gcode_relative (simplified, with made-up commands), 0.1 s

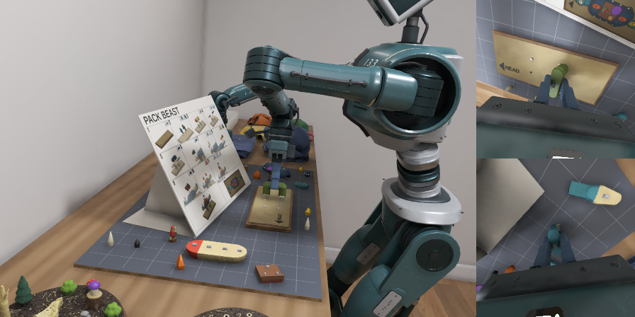R 542 -215 37, 0 1 -100, 78 -63 0, 18. L 325 29 67, 0 24 -97, 0 -97 -24, 20. Base. Camera 284 1174 461, 12 -95 -28, -99 -15 7

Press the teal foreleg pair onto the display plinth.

T1 G91 G1 X0.0 Y0.0 Z0.0 A0.0 B0.0 C0.0 S0.0
T2 G91 G1 X0.6 Y0.0 Z0.2 A2.9 B-0.3 C0.1 S0.3
